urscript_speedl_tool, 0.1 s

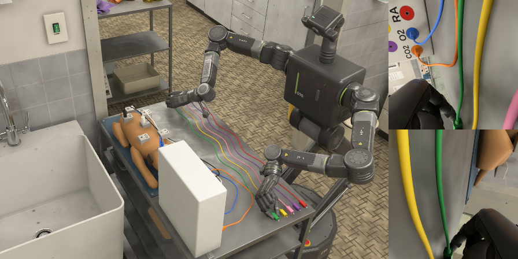R -73 1129 1705, -41 55 73, -87 2 -50, 0, tips 15 35 124, 16 58 125, 7 44 70, -10 40 62, -21 39 56. L 330 1129 1004, 42 54 -73, 87 -1 49, 0, tips 14 -36 124, 16 -58 125, 7 -44 69, -10 -40 61, -21 -40 55. Base. Camera 1141, 2 60 80, 100 -4 0

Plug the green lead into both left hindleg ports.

speedl(in_tool([-0.039, 0.000, -0.014, 0.00, 0.00, 0.00]), a=5) # right
rq_move(255) # right
set_thumb([0.000, 0.000, 0.000]) # right
set_index([0.000, 0.000, 0.000]) # right
set_middle([0.000, 0.001, -0.010]) # right
set_ring([0.001, -0.001, -0.025]) # right
set_little([0.000, 0.000, 0.000]) # right
speedl(in_tool([-0.049, 0.001, -0.032, 0.00, 0.00, 0.00]), a=5) # left
rq_move(255) # left
set_thumb([0.000, 0.000, 0.000]) # left
set_index([0.000, 0.000, 0.000]) # left
set_middle([0.000, 0.000, -0.009]) # left
set_ring([0.000, 0.000, 0.000]) # left
set_little([-0.008, -0.006, -0.014]) # left
set_base([0.000, 0.000, 0.00])
